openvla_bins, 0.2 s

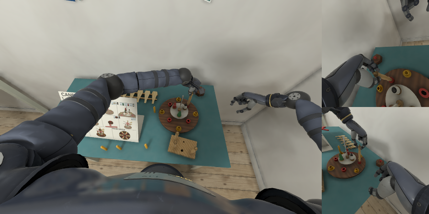R 409 2 652, -39 58 71, -37 -81 45, 21, tips 15 22 124, 15 72 125, 6 43 74, -10 40 66, -22 39 60. L 190 -86 733, 0 52 85, -76 56 -34, 11, tips 15 -33 125, 24 -60 125, 6 -59 126, -10 -41 61, -22 -39 56. Base. Camera 752, 0 -53 -85

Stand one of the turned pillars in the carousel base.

128 128 128 128 128 128 56 128 128 128 128 128 128 128 128 128 128 128 128 128 128 128 127 128 129 128 128 128 0 128 128 128 128 128 128 128 128 128 128 128 128 128 128 128 128 128 128
